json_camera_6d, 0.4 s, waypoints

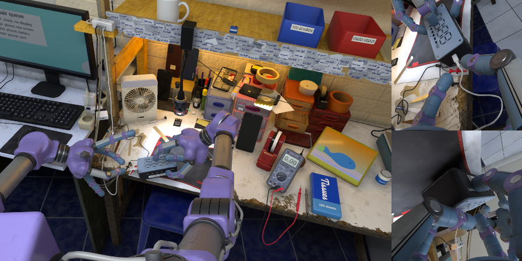R -101 115 1097, -73 49 48, -67 -37 -65, 10, tips 0 23 151, 42 -1 178, 0 52 179, -42 -1 178. L -265 125 1053, 84 26 47, 25 58 -77, 24, tips 0 22 179, 146 0 157, 0 -22 179, -146 0 157. Camera 1633, 10 -74 -67
{"right": {"position": [-0.101, 0.115, 1.097], "rotation": [0.143, 0.793, -0.592, -0.667, -0.365, -0.650], "gripper": 0.010, "thumb": [0.000, 0.023, 0.151], "index": [0.042, -0.001, 0.178], "middle": [0.000, 0.052, 0.179], "ring": [-0.042, -0.001, 0.178]}, "left": {"position": [-0.265, 0.125, 1.053], "rotation": [0.478, -0.769, -0.423, 0.253, 0.583, -0.772], "gripper": 0.024, "thumb": [0.000, 0.022, 0.179], "index": [0.146, 0.000, 0.157], "middle": [0.000, -0.022, 0.179], "ring": [-0.146, 0.000, 0.157]}}

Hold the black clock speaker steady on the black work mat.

{"right": {"position": [-0.105, 0.134, 1.113], "rotation": [0.149, 0.793, -0.591, -0.692, -0.343, -0.635], "gripper": 0.005, "thumb": [0.000, 0.028, 0.138], "index": [0.023, 0.000, 0.170], "middle": [0.000, 0.052, 0.179], "ring": [-0.024, 0.000, 0.171]}, "left": {"position": [-0.265, 0.125, 1.052], "rotation": [0.478, -0.769, -0.423, 0.253, 0.583, -0.772], "gripper": 0.024, "thumb": [0.000, 0.022, 0.178], "index": [0.146, 0.000, 0.158], "middle": [0.000, -0.022, 0.179], "ring": [-0.146, 0.000, 0.158]}}
